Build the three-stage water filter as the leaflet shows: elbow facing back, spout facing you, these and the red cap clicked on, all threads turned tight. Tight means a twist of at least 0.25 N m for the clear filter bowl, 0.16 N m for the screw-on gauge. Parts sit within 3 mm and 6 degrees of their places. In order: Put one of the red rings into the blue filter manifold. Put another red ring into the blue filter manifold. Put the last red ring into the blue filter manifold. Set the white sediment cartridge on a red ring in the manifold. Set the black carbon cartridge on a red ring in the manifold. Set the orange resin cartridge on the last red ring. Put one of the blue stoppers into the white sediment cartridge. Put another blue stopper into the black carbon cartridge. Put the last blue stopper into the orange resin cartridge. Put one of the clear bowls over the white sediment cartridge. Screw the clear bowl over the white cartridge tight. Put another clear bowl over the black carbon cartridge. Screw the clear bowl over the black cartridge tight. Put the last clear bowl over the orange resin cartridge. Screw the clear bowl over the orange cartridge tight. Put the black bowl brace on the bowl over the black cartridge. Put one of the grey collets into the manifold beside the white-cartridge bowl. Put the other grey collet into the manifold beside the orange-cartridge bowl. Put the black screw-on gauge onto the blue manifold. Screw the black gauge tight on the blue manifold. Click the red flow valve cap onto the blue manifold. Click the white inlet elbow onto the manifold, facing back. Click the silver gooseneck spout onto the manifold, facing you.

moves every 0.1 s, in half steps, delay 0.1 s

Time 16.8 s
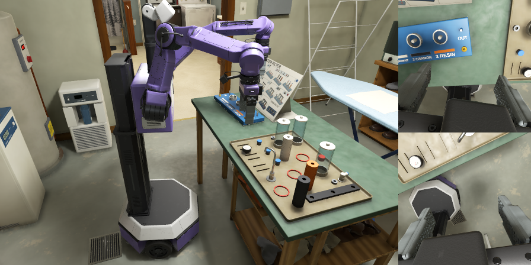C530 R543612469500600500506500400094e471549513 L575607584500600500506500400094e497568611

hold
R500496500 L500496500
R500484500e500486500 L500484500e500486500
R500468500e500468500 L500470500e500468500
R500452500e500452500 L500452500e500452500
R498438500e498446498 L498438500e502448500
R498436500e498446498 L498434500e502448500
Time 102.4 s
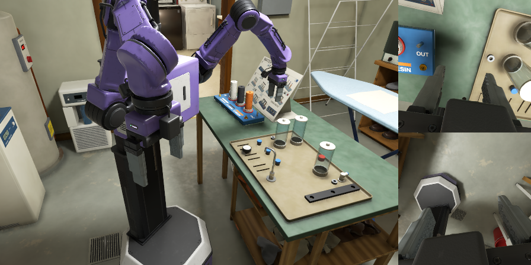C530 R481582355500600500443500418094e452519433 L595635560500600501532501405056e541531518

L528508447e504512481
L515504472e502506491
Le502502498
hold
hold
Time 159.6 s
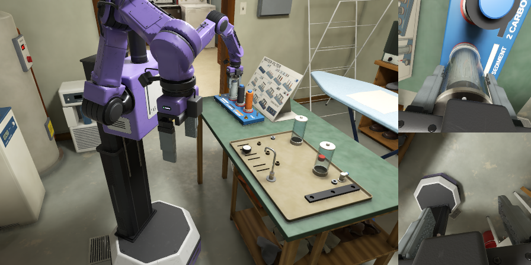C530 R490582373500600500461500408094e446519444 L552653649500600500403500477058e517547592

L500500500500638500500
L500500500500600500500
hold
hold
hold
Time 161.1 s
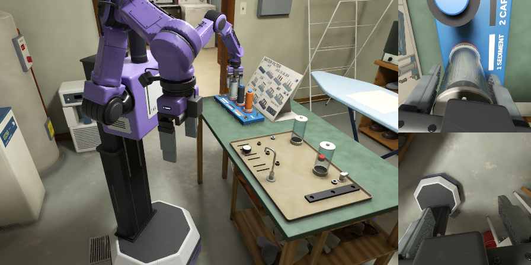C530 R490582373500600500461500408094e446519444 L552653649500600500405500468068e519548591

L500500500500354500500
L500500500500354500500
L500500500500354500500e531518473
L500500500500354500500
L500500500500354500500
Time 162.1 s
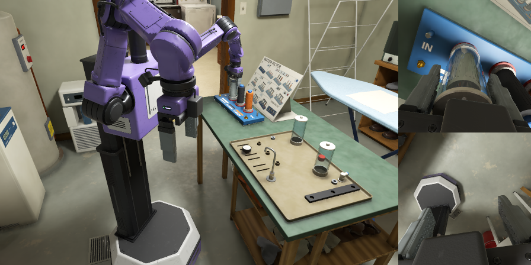C530 R490582373500600500461500408094e446519444 L552653649500600500570500428068e529554582

L500500500500354500500
L500500500500354500500
L500498500500354500500e516516487
L500498500500352500500
L498500500500352500500
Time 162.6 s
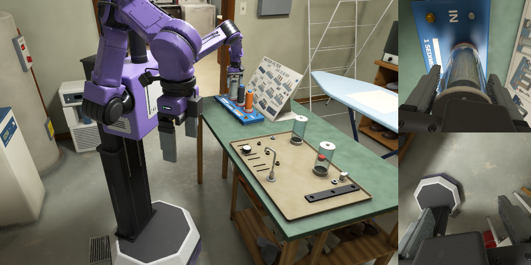C530 R490582373500600500461500408094e446519444 L552653649500600500593500536068e533558578

L500500500500354500500e510514490
L500500500500354500500
L500500500502362500500
L500500500502400500500
hold
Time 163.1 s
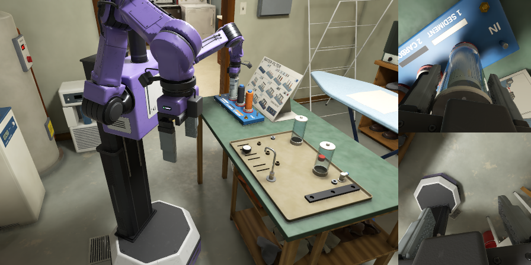C530 R490582373500600500461500408094e446519444 L552653649500600500528500596068e535560577

L500500500500480500500
hold
hold
hold
L500498498500502500487
L500498498500512500500e502502498
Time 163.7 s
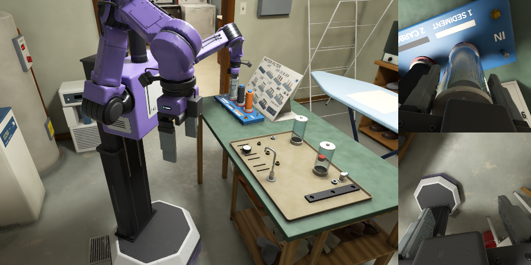C530 R490582373500600500461500408094e446519444 L552653649500600500513500599068e535561576

L500498500500550500500
L500498500500592500500e498498502
L500500500500622500500
L500500500500636500500
L500500500500640500500e491488508
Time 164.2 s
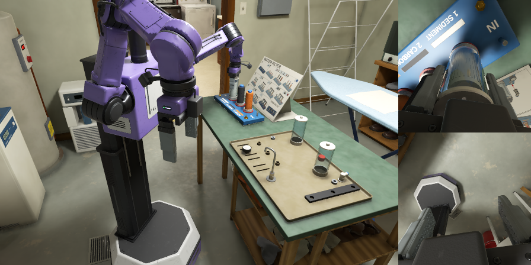C530 R490582373500600500461500408094e446519444 L552653649500600500560500580058e534560577

L500500500500642500500
L500500500500642500500
L500500500500640500500e488486513
L500500500498640500500
L500500500498640500500
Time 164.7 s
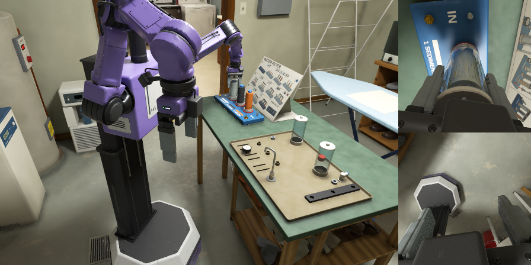C530 R490582373500600500461500408094e446519444 L552653649500600500600500501058e532557579

L500500500500642500500e485486515
L500500500500642500500
L500500500500642500500
L500500500500642500500e481484518
L500500500500642500500
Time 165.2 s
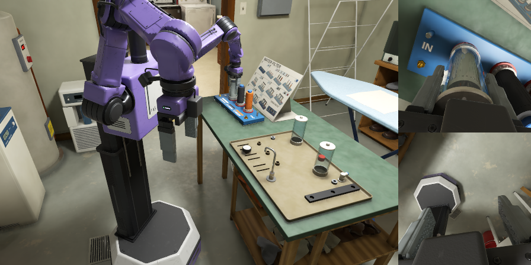C530 R490582373500600500461500408094e446519444 L552653649500600500553500415058e529554582

L500500500500640500500
L500500500500640500500
L500500500500640500500e476484523
L500500500500642500500
L500500500500638500500
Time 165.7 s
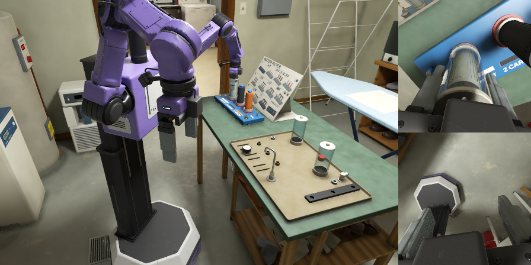C530 R490582373500600500461500408094e446519444 L552654649500600500447500415058e523550587

L500500500500616500500
L500500500500590500500
L500500500500564500500
L500500498498546500500
L500500498498528500500
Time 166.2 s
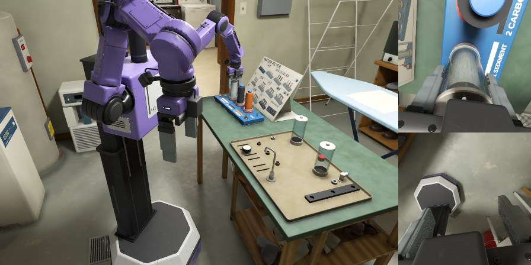C530 R490582373500600500461500408094e446519444 L552654649500600500404500471058e519548591

hold
hold
hold
hold
L500500500500504500514
hold
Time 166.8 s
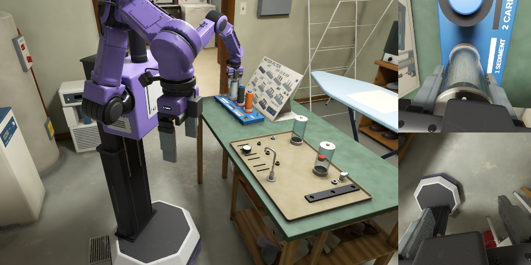C530 R490582373500600500461500408094e446519444 L552654649500600500402500478058e518548592

hold
hold
L500476500500500500500e501490487
L500438498500498500500
L501398496
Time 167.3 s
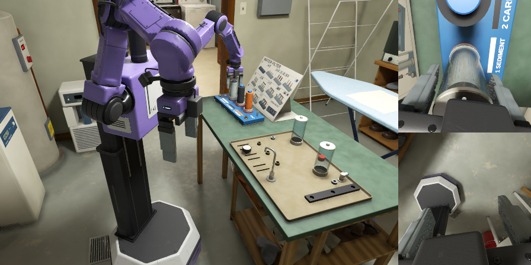C530 R490582374500600500461500408094e446519444 L552653649500600500402500480072e518548592

L501372494500496500500
L501374484500492500500
L503392465500482500500
L508430433500466500500e497456425
L516468399500448500500e510466404
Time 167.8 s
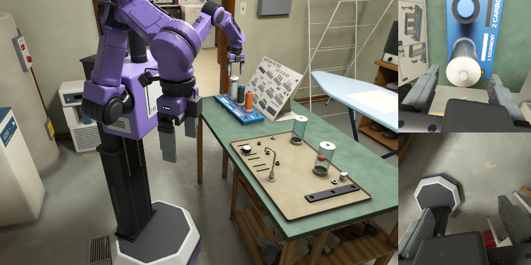C530 R490582373500600500461500408094e446519444 L552630647500600500403501475072e514537583

L518498374498434502500e520476392
L520514361498428502500e519482386
L519520359498428500500e515490387
L518522363498428500500
L515520378498436500500
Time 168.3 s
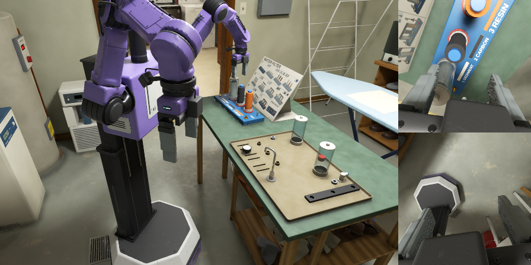C530 R490582373500600500461500408094e446519444 L556628623500600501423501437072e516531561

L512516401498450502500
L508512433498466500500
hold
L501504485500492500500
hold
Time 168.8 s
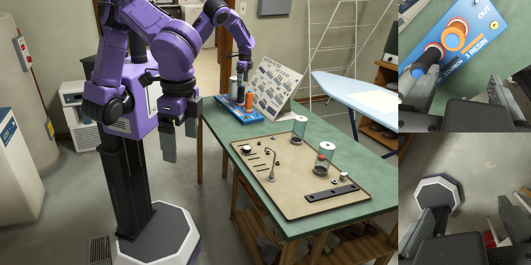C530 R490582373500600500461500408094e446519444 L559631604500600500449500414072e517531546

hold
hold
B501500499
B508500495
B522500488
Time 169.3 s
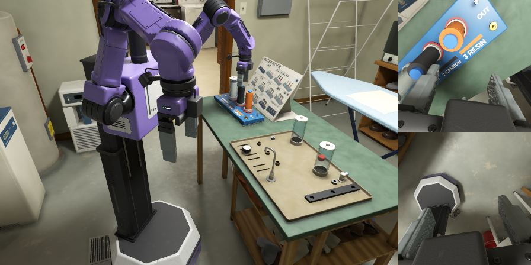C530 R490582373500600500461500408094e446519444 L559631603500600501449500414072e517531546

B537499478
L511502494 B549498469
R510506490 L512502491500500502500 B556498467
R503504493 B557498468
B553498470
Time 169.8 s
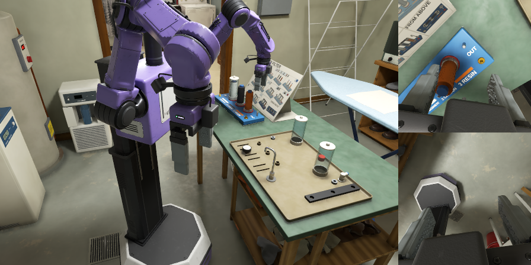C530 R501582359500600500453500412094e465519432 L589631582500600500442500418072e544531526

B544498475
B530499483
L493498504 B514499493
R493496506
R491494508
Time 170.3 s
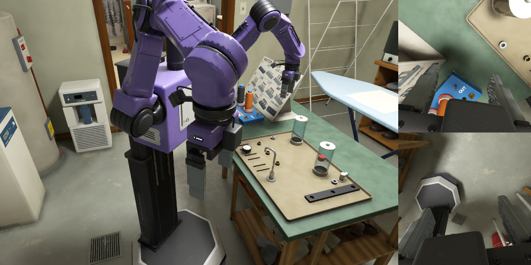C530 R507583347500600500447500415094e473519424 L609631564499600501437500423072e558531514

hold
hold
hold
hold
hold
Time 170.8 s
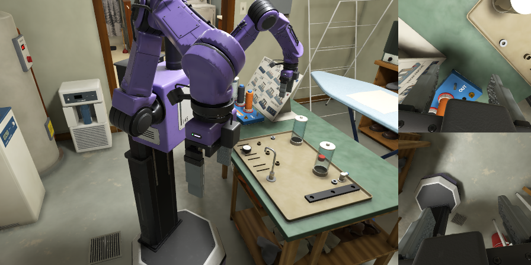C530 R507582348500600500448500415094e473519425 L608631565500600500437500422072e558531515

hold
hold
L502500500
hold
hold
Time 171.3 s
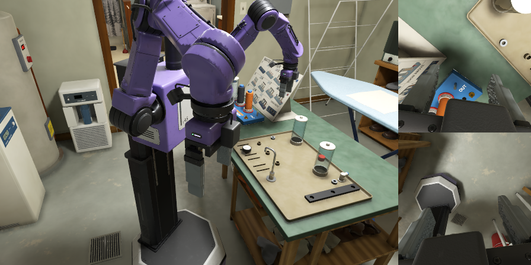C530 R506582348500600500448500415094e473519425 L608631565500600500437500422072e558531515

L511506465500474500500
L526514427500450500500
L539522392500426500500
L544524376500416500500e503536416
L543526373500414500500
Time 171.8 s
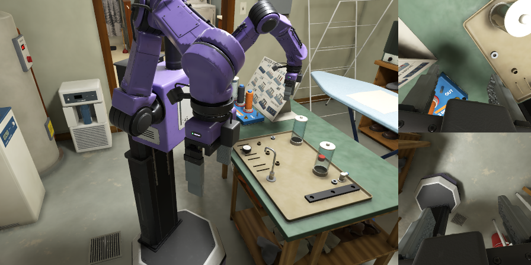C530 R506582348500600500448500415094e473519425 L611632556500600500456500410072e558533508

L540524381500420500500
L532520401498432498500
L525516425498448498500
L515510454498468498500
L508504478
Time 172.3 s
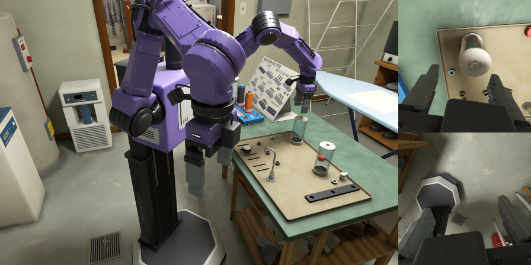C530 R506582348500600500448500415094e473519425 L619637533500600500509500400072e558540494

hold
hold
hold
hold
L500528500e513516495
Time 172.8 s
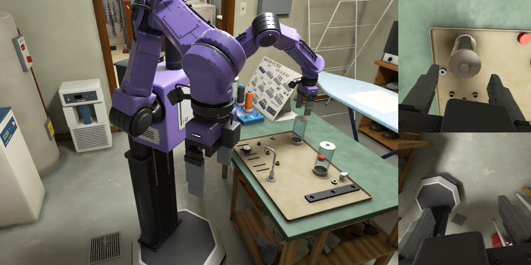C530 R506582348500600500448500415094e473519425 L620638531500600500515500401072e557541493

L502556500
L502582500
L502590502
L500588502
L500582500e533542503
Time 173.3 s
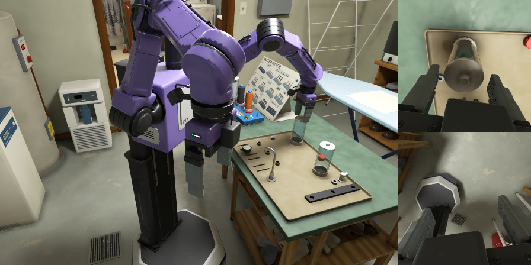C530 R506582348500600500448500415094e473519425 L620651530500600500515500401072e564547494

L500564500
L500548500
L500528500
hold
hold
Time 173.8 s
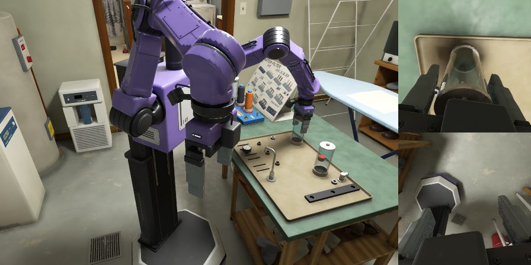C530 R506582348500600500448500415094e473519425 L620662531500600500515500401072e568553494

hold
hold
L498498500500500500460
L500498500500500500460
L500500500500500500460
L500500500500500500490
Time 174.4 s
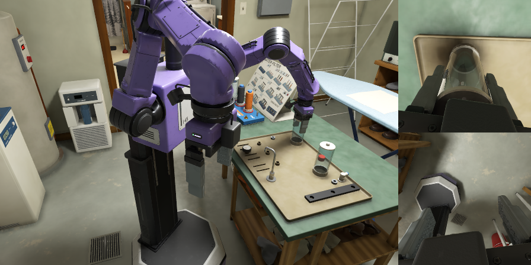C530 R506582348500600500448500415094e473519425 L620662531500600500515500401058e568552494

L500478500500500500490
L500440500500500500490
L500398500e457452491
L496370503500498502500e447444489
L487368517500484502500e448444495
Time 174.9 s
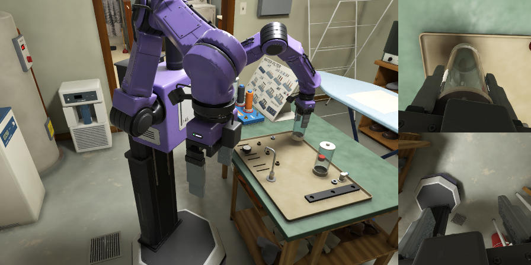C530 R506582348500600500448500415094e473519425 L620649531500600500515500401058e562546493

L476382540500460502500e453450502
L461404565500434500500e463458510
L449424586500414500500e474468514
L441436598500404500500e483474516
L437444601500398502500e490480519
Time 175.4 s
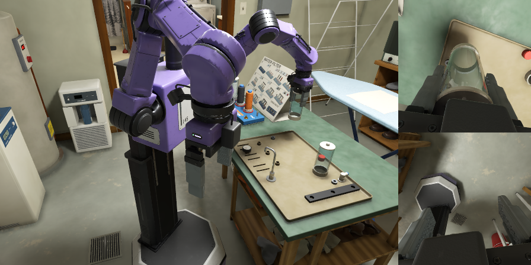C530 R506582348500600500448500415094e473519425 L614630541501600500551500414058e556538494

L435446601500396502500e494484522
L436446603500396502500e499486525
L436446603500396500500e504486528
L436448603502396500500e507488531
L436448603502396500500e509490535
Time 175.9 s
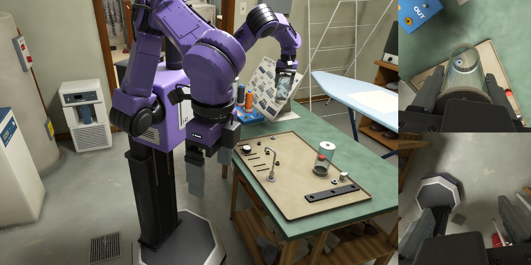C530 R506582348500600500448500415094e473519425 L600618565501600500598499478058e555534500

L436448603500396502500e513492540
L438446603500396502500e516494546
L436446603500396502500e519494551
L436450605502396500500e520496555
L434458606502394500500e521498563
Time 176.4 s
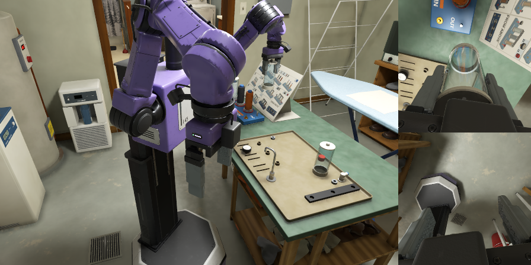C530 R506582348500600500448500415094e473519425 L588608584500600499590500545058e557532508

L434468606502392500500e525504570
L433480608502390502500e527508578
L433490610502390502500e526512584
L433496610500390502500e523516591
L435502608502392500500
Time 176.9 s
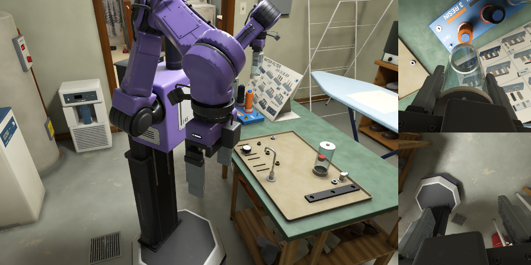C530 R506582348500600500448500415094e473519425 L573603609500600500524500597058e562533527

L436508603502396500500
L443516590502408500500
L456522571502428502500
L471522547502454502500
L486514523502476500500
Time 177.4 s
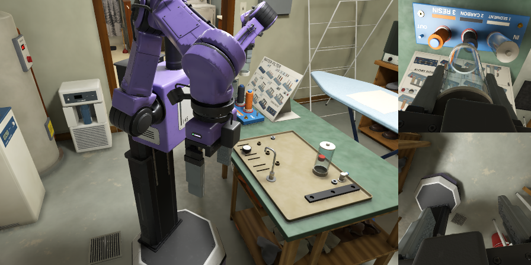C530 R506582348500600500448500415094e473519425 L562605625500600500466500594058e564536542

L496506509
hold
hold
hold
L500506500
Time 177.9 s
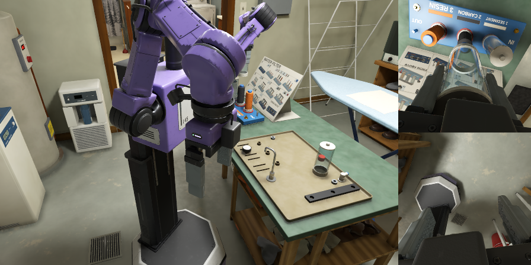C530 R506582348500600500448500415094e473519425 L561607627500600500460500592058e564537545

L500518500e511512502
L500546498
L500574498
L500594500
L498604500
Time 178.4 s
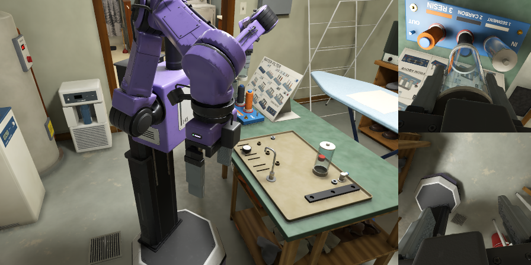C530 R506582348500600500448500415094e473519425 L561617627500600500460500592058e567541546

L498608500e522536526
L498610498e520540528
L500606498e518540529
L500600498
L500582498
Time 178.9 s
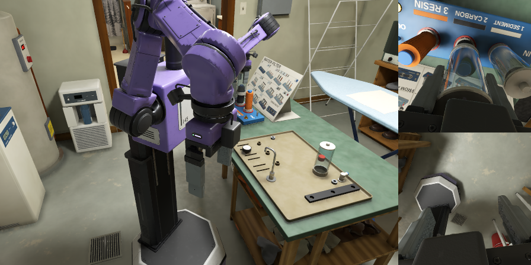C530 R506582348500600500448500415094e473519425 L561640627500600500460500592058e570549552

L498562500
L498534500500500500500
hold
L500502498
L500500498
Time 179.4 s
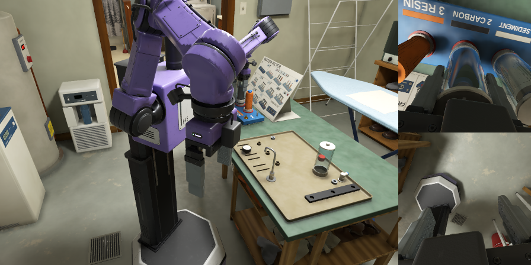C530 R506582348500600500448500415094e473519425 L561648627500600500460500592058e571551555

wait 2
L500502500
L500506500
L500510500
L500512500
L500512500
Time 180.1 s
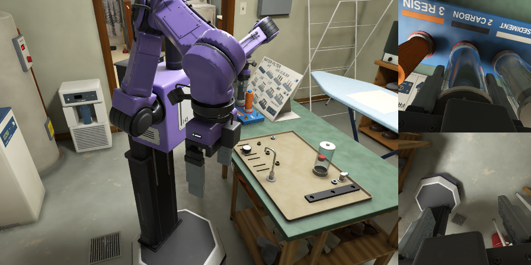C530 R506582348500600500448500415094e473519425 L561649627500600500460500592058e571552555

L500510500
L500508500
hold
hold
hold
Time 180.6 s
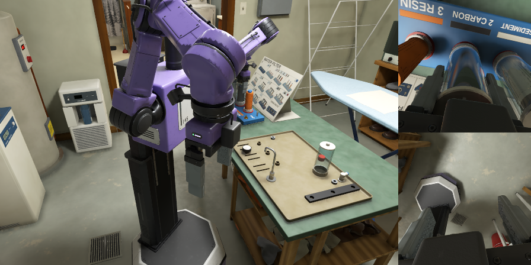C530 R506582348500600500448500415094e473519425 L561651627500600500460500592058e571553556

hold
L500502500500546500500
L500502500500594500500e495496505
L500502500500630500500
L500502500500642500500
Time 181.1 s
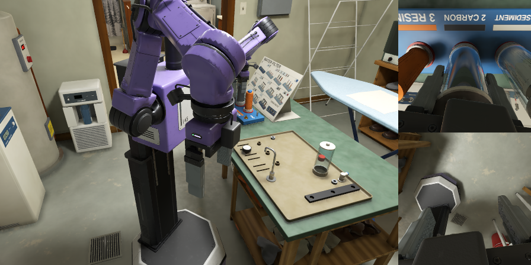C530 R506582348500600500448500415094e473519425 L561651627500600500490500599058e571552557

L500502500500646500500
L500502500500646500500e486486509
L500502500500648500500
L500502500500648500500
L500502500500648500500
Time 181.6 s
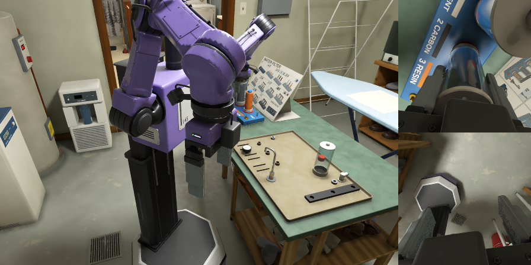C530 R506582348500600500448500415094e473519425 L561651627500600500587500549058e567548559

L500502500500646500500e480484512
L500502500500646500500
L500502500500646500500
L500502500500648500500
L500502500500648500500e484492510
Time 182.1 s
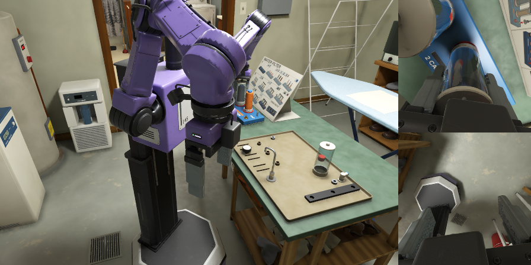C530 R506582348500600500448500415094e473519425 L561651627500600500591500458058e563545561

L500502500500648500500e491496506
L500502500500646500500e500502502
L500502500500646500500e500502502
L500502500500646500500e500502502
L500502500500648500500e502504502
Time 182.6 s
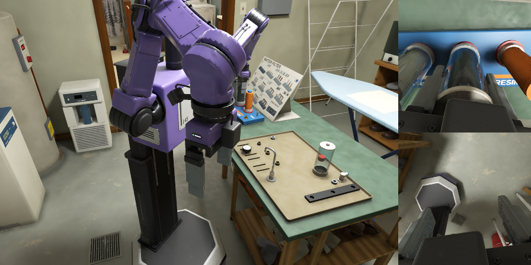C530 R506582348500600500448500415094e473519425 L561652627500600500507500400058e561544562

L500502500500648500500e500502502
L500502500500648500500e504504501
L500502500498648500500
L500502500498646500500e484492510
L500502500500640500500
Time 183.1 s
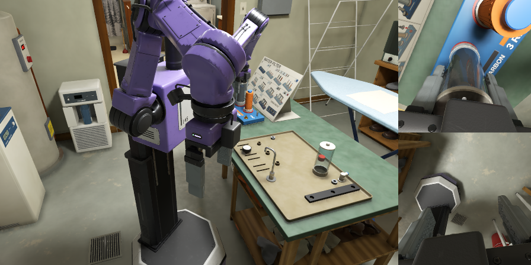C530 R506582348500600500448500415094e473519425 L561652627500600500411500455058e560543563

L500502500500600500500
hold
L500502500498520500500
hold
hold
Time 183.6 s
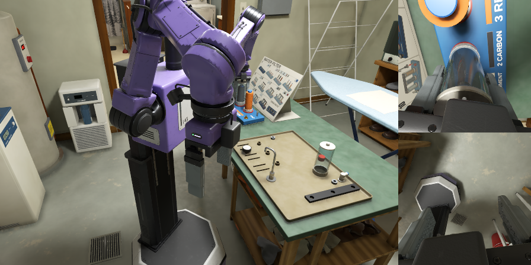C530 R506582348500600500448500415094e473519425 L561652627500600500400500497058e557542564

hold
L500502500498498500510
L500502500500488500500
L500502500500446500500
L500500500500402500500e528516486
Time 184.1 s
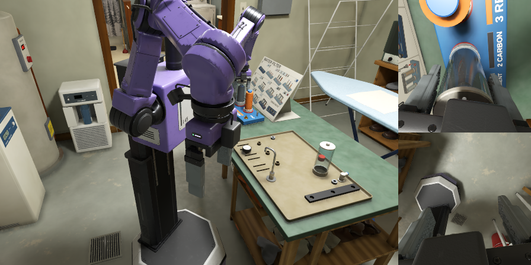C530 R506582348500600500448500415094e473519425 L561652627500600499400500494068e557542565

L500498498500368500500
L500500500500354500500
L500500500500350500500
L500500500500348500500e532522485
L500500500500348500500
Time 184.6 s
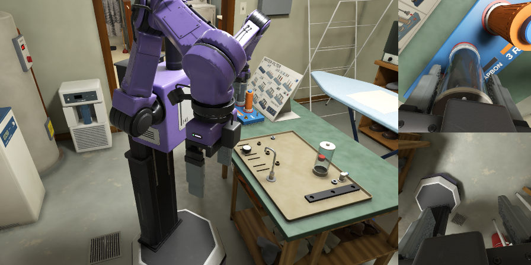C530 R506582348500600500448500415094e473519425 L561652627500600500457500410068e564546561

L500500500498350500500
L500500500498350500500
L500500500500350500500e520522490
L498500500500348502500
L500500500500348502500
